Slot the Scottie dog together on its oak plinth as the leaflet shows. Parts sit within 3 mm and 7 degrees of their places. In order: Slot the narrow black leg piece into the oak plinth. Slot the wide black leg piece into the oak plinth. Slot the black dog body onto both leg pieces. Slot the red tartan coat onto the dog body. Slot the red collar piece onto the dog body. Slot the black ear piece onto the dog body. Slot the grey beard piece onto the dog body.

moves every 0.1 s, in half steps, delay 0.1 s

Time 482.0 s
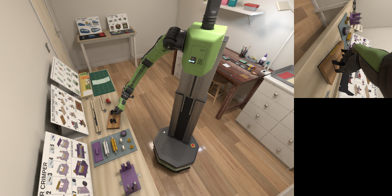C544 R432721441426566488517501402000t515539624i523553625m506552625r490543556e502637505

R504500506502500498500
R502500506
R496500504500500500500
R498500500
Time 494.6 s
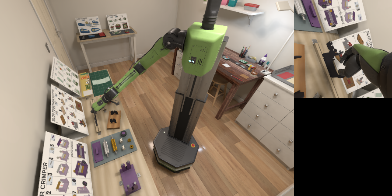C544 R401703429458585531430492429020t515529624i524564625m506564625r490540566e487639481

R474498491492534488500
R476500492492534488500
R478500494492532488500
R486500496494526490500
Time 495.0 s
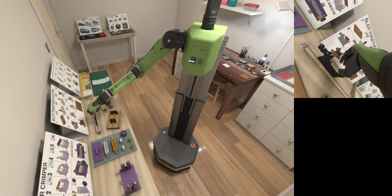C544 R397704427472590534415494447020t515529624i524564625m506564625r490540566e483639469

R492500498496518494500
hold
hold
R500500500500500500500
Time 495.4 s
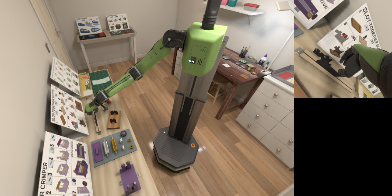C544 R394704426484592535407498462020t515529624i524564625m506564625r490540566e481638462

R500500500
hold
hold
R500508500e500510500
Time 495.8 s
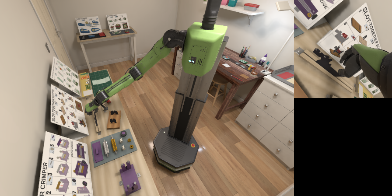C544 R394704426484593534407498462020t515529624i524564625m506564625r490540566e481638462

R500526500e500526500
R500540500e500540500
R500540498e500542502
R500530498e500532502
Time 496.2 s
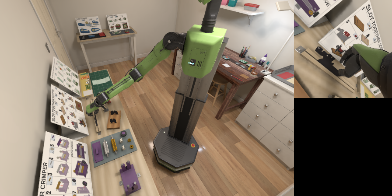C544 R394709426484593534407498462020t515529624i524564625m506564625r490540566e481642462

hold
hold
hold
hold
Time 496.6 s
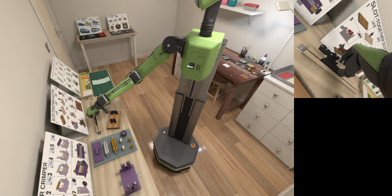C544 R394713426484592534407498462020t515529624i524564625m506564625r490540566e481646462

hold
hold
hold
hold
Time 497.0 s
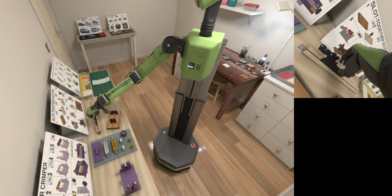C544 R394713426484593534407498462020t515529624i524564625m506564625r490540566e481646462

R500516500500498498500
R498534500500496496500
R498544500498498496500
R500540500496498498500
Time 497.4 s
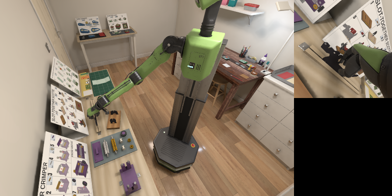C544 R394717426485593534408500461020t515529624i524564625m506564625r490540566e481646460

R500524500
R502508500498500500500
hold
hold
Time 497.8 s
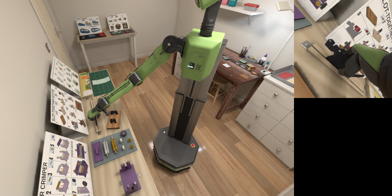C544 R394722426486594532408500460020t515529624i524564625m506564625r490540566e481646456

Rt500504500i500497500m500495500
Ri500496500
Rt500504500m500494499
Rt500504500i500496500m500494499
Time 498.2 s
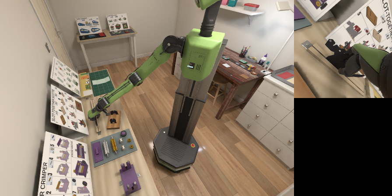C544 R394722426486594532408500460013t515533624i524561625m506560625r490540566e481646456

Ri500496500m500495500
Rt500503500i500496500m500496500
Rt500504500i500496500m500496500
Ri500496500m500496500
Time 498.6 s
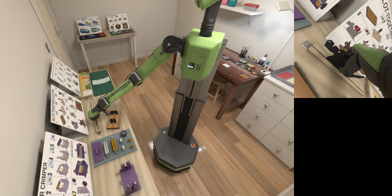C544 R394722426486594532408500460005t515536624i524557625m506554625r490540566e481646456

Rt500504500i500496500
Rt500499500i500495500m500501500
Rt500504499i499499500m500498499
Rt501510496i499497498m499494497r500500498
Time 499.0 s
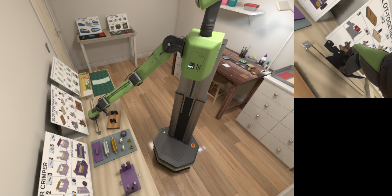C544 R394722426486594532408500460002t515537625i524553626m507553626r490540566e481646456

Rt502516494i498495497m499492496r500500497
Rt502516494m499492496
Ri499494498r500500497
Rt501514495r500500497
hold
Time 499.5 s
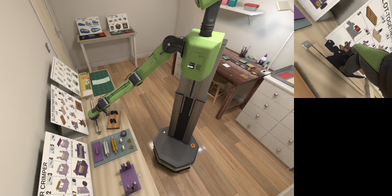C544 R394722426486594532408500460000t515539624i523553625m506552625r490540563e481646456

Rr500500497
R500498500
R500494500502500500500
R500488500r500501498
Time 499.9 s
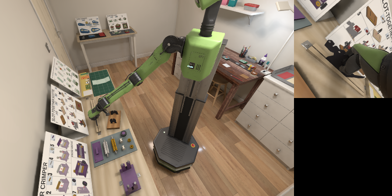C544 R394722426486594532408500460000t515539624i524553625m506552625r490541559e481646456

R500482500502500502500
R500476500502500502500
R500474500r500501499
R500476500502502502500
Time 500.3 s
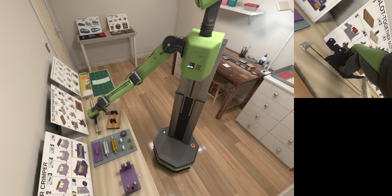C544 R394718426485593534408499460000t515539624i524553625m506552625r490542557e481646458

R500486500502500500500
R500494498
hold
hold
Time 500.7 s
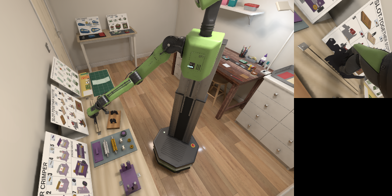C544 R394715426485592535408499461000t515539624i524553625m506552625r490542556e481646460

hold
R512488500500506500500
R526474501500510500500
R542456503502512500500
R558440503504512500500
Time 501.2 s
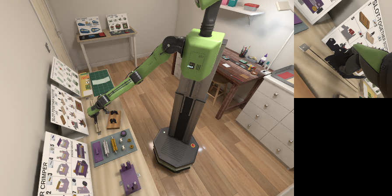C544 R396713426486592535407500464000t515539624i524553625m506552625r490542556e482647463

R568428503504512502500
R574426503504510504500
R576426504504508504500
R578428502502510504500
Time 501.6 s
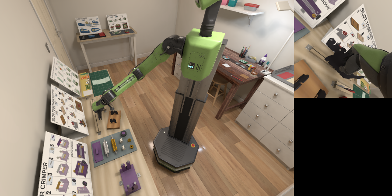C544 R410699427487591538404498471000t515539624i524553625m506552625r490542556e484647475

R580432502496514504500
R578442504494518504500
R558466503494518502500
R532488501494514500500
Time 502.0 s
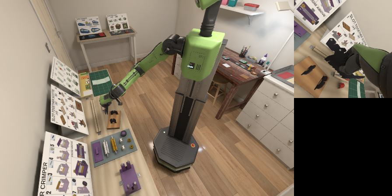C544 R426685428487592537402494480000t515539624i524553625m506552625r490542556e485645484

R512500500496508498500
hold
hold
hold
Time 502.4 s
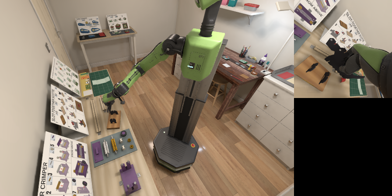C544 R431683429489593535401494487000t515539624i524553625m506552625r490542556e486645485

R500500498
R500510498e500510498
R500526500e500526500
R502542500e502540500
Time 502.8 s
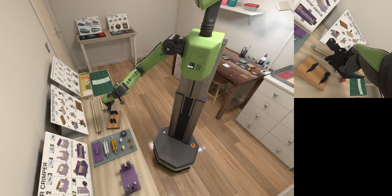C544 R430683428490593535401494487000t515539624i524553625m506552625r490542556e486646484

R500550500e502546500
R500554500e502548500
R500550500e502546500
R502544498i498493497r500501499e500546498
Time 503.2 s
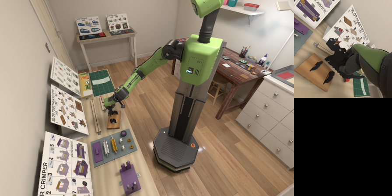C544 R430694429490593535401495486000t515539624i524553625m506552625r490542556e486655485

R502532498e496544498
R500516498e496526498
hold
hold
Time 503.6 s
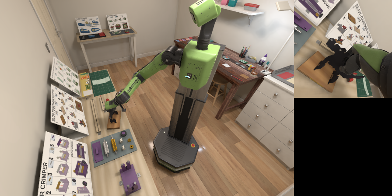C544 R431701428490593535401494487000t515539624i524553625m506552625r490543555e486663485

hold
hold
hold
hold
hold
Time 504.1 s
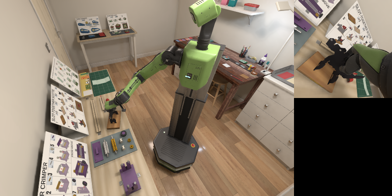C544 R430701428490593535401494487000t515539624i524553625m506552625r490543555e486663485

R500508502
R500516502500502498500
R500518502500502496500
R500514498
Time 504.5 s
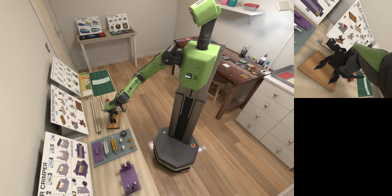C544 R430703429491593535401495487000t515539624i524553625m506552625r490543555e486663485

R500514500
R500516500498500498500
R500518500
R500516500
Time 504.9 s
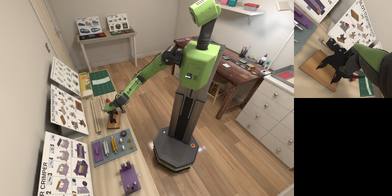C544 R430706429492593535401497487000t515539624i524553625m506552625r490543555e487664484

R500512502
R500508504
R500504498500500500500
R500502492500500498500
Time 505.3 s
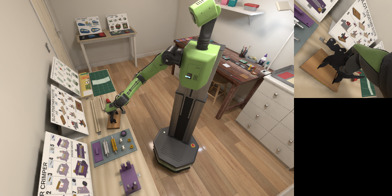C544 R430709429493594534401497487000t515539624i524553625m506552625r490543555e488665484

R500502496
R500502506
R500502504
R500500496
